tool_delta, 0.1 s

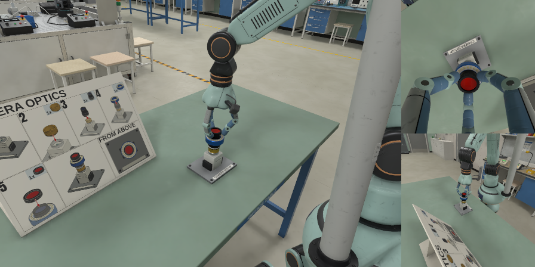R 66 406 653, -1 100 0, -99 -1 14, 35, tips 0 -24 147, 22 13 147, -22 13 147. Base. Camera 551, 3 54 84, 100 -5 0

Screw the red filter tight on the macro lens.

R499501500500500549483t500513495i486492493m514491493 B500500500
